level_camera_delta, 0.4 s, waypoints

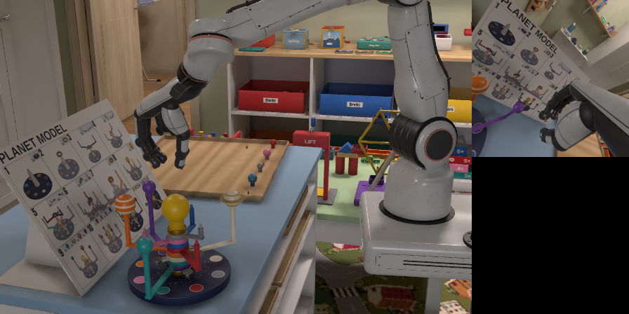R -154 417 1186, 9 99 15, -88 1 48, 31, tips 21 40 177, 34 93 178, 8 93 178, -14 57 94, -30 55 84. Base. Camera 590, -1 33 94, 100 2 0

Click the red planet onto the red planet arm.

R562523637497535502501t500500500i500500500m500500500r500500499l500500500 B500500500
